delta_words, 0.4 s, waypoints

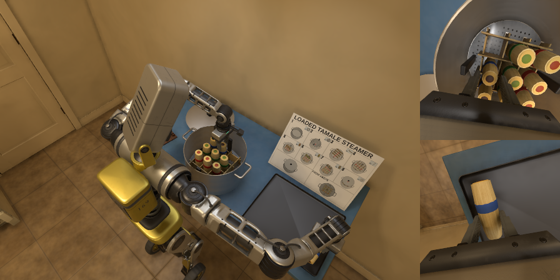R 420 1047 303, 0 100 0, -76 0 65, 41. L 47 940 750, 0 100 1, -67 1 -74, 43. Base. Camera 1109, -1 77 64, 100 2 0

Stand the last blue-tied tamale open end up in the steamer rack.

R left 39 up 56 away 41 tipaway 3 cw 11 tipleft 4 close 4 L right 2 up 46 near 5 tipnear 3 cw 12 tipright 5 open 17 B500500500
